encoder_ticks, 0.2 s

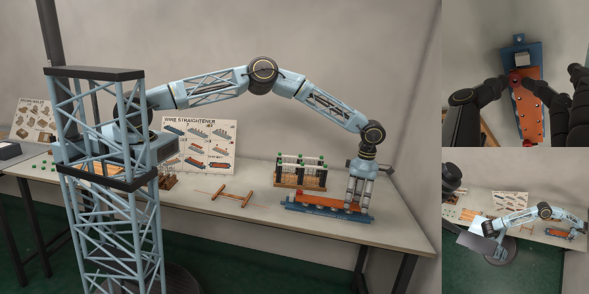R joints 51 72 -38 57 41 63 98, 402 -817 80, 0 0 -100, -100 8 0, 20, tips 0 -23 176, 30 96 176, 0 20 177, -30 95 176. Torso joints 575. Base. Camera -694 -687 653, 85 38 -36, 41 -91 2
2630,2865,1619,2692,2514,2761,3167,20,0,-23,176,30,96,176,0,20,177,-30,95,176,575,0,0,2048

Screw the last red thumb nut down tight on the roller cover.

2593,2899,1515,2691,2623,2797,3374,5,0,-12,172,30,96,176,0,5,171,-30,96,175,576,0,0,2048
